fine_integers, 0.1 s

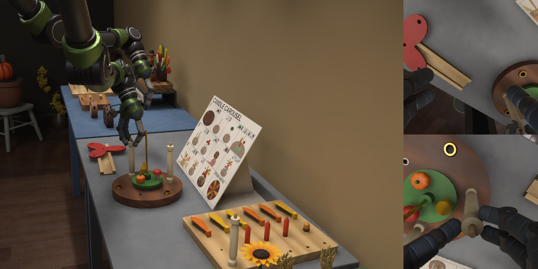R 502 47 162, 0 0 -100, -2 100 0, 17, tips 0 -17 142, 12 16 145, -12 17 145. L 665 191 249, -13 -3 -99, 5 -100 3, 75, tips 0 47 145, 12 -46 147, -12 -45 147. Base. Camera -458 -1070 685, 72 61 -32, 65 -76 3
50212,4669,16208,382,-31383,-74,1661,0,-1735,14249,1152,1599,14502,-1152,1672,14491,66521,19128,24880,31034,794,-1991,7524,0,4675,14542,1152,-4584,14677,-1151,-4532,14659,0,0,0

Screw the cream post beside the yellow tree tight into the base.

50245,4562,16324,8616,-30154,-48,1637,0,-1660,14203,1151,1592,14484,-1151,1738,14474,66456,19109,24910,31032,793,-1983,7568,0,4748,14539,1151,-4588,14676,-1151,-4535,14659,7,11,0
